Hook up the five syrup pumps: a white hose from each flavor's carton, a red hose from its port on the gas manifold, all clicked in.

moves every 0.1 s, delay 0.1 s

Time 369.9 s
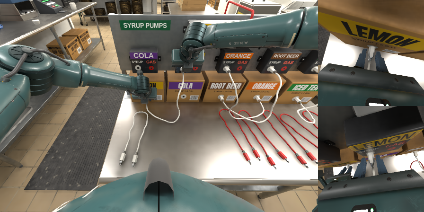C546 R527576381501580559600500499030e585515305 L484621380500583556600500500030e431537313 E500546

hold
L500499500
R500497498 L500496498
R500492495 L500491494
R502485488499500500500 L498482487
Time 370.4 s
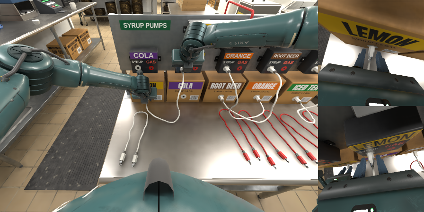C546 R527575380501580559600500499030e586514304 L484620379500583555600500500030e430535312 E500546

R505477480498501500500 L494471480499498500500
R514474474496505500500 L483463475496495500500
R527478471493510500500 L469461473492491500500
R536483470490513501500 L459462473490488499500
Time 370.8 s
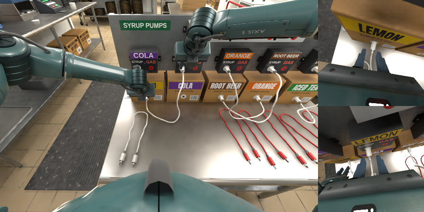C546 R531566371503583556600500494030e592508299 L479606371498585552600500505030e419524309 E500546

R541487470488514502500 L457462473490486499500
R537490474489513502500 L460466475490487499500
R528492480491511502500 L468472480491490498500
R518495487494507501500 L477481486494493499500
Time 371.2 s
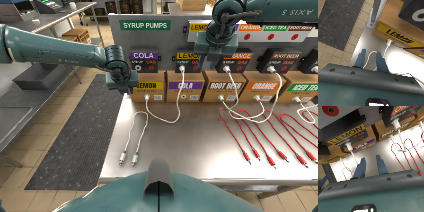C546 R547560360510591541597500476030e602506292 L462591360491592539597500523030e405515300 E500546

R512496492496505501500 L486489491496495500500
R513496491496505501500e506496492 L488490493497496500500
R519494486494507501500 L485486491496495499500
R524491481493509502500 L477479486495492498500
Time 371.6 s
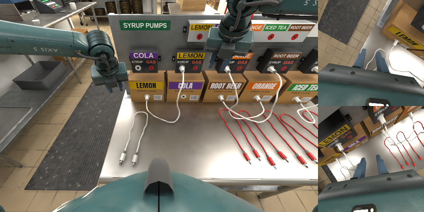C546 R552558356511593535595500468030e604505289 L456585356489594533595500530030e402514297 E500546

R527490479492511503500 L471472481493490497500e479489478
R523491482493509503500 L471471480493490497500
R515494488495506502500 L476476483494491498500
R511496491496505502500 L483484489495494498500
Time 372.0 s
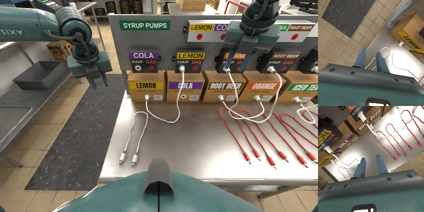C546 R564554347511597522589500455030e611506282 L443573348490597522590500544030e392510286 E500546

R512495490496506502500 L489490494497496499500
R519492485495508503500 L488488492497496499500
R527488477492512505500 L483481488496494498500
R531485473491514506500 L474472482494490496500
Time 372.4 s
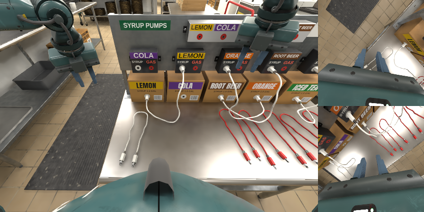C546 R571551341509599514584500445030e617507276 L437567344491598516587500550030e388509281 E500546

R530485473491513507500 L467464476492487495500
R523488478493511506500 L465462475492487494500
R515492486495507504500 L469464477493488494500e487498476
R508496493497504502500e503499493 L475472482494490496500e492497482
